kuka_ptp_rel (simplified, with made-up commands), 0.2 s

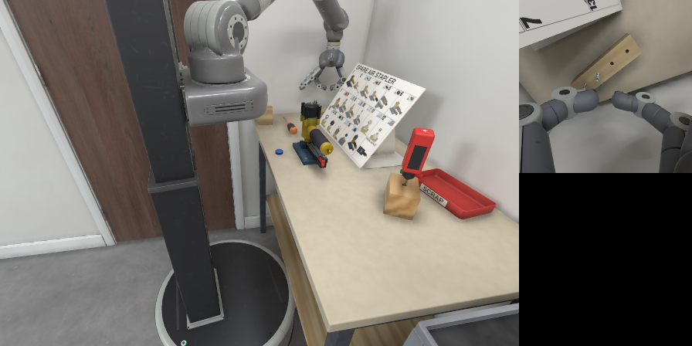R joints -40 60 -4 61 -17 70 -130, 622 431 957, 0 -2 -100, -84 54 -1, 14, tips 0 -20 158, 30 122 160, 0 17 161, -30 125 157. Torso joints 860. Base. Camera -32 -681 1295, 22 81 -54, 96 -28 -1

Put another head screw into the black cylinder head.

PTP_REL {A1 1.03, A2 2.87, A3 0.73, A4 -4.39, A5 -0.66, A6 1.65, A7 -3.16}
GRIP(14.0)
